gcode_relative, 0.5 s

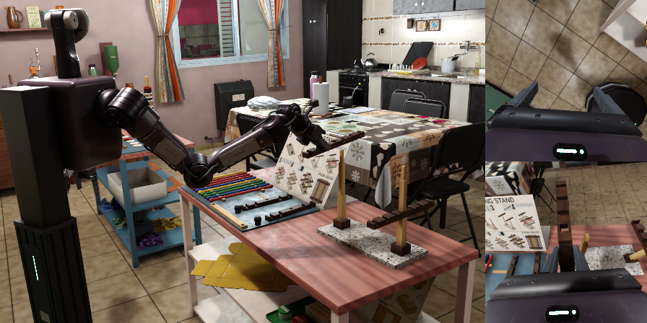R 605 -603 319, 69 -27 -67, -38 -93 -1, 27. L 386 462 65, 13 9 -99, 0 -100 -9, 110. Base. Camera -843 -1263 725, 79 55 -27, 56 -83 -5

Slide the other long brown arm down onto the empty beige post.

T1 G91 G1 X-26.4 Y-38.4 Z12.1 A1.7 B5.2 C-0.6 S0.4
T2 G91 G1 X-0.1 Y-0.4 Z0.3
